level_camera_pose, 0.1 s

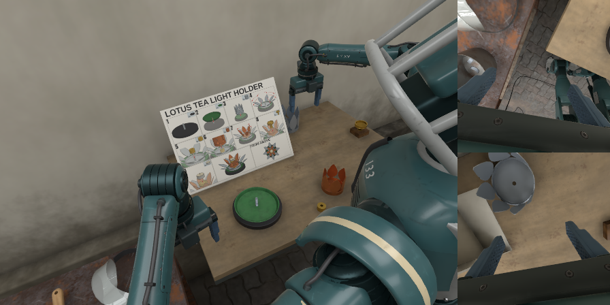R 228 574 924, -1 100 -1, 95 1 31, 94. L -139 521 309, 0 100 -1, 83 0 56, 110. Base. Camera 1571, -7 64 76, 99 11 0
R557643481499600499595501531094 L465630327500600499583500556110 B500500500

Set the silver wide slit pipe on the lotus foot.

R550646493499600500594501534094
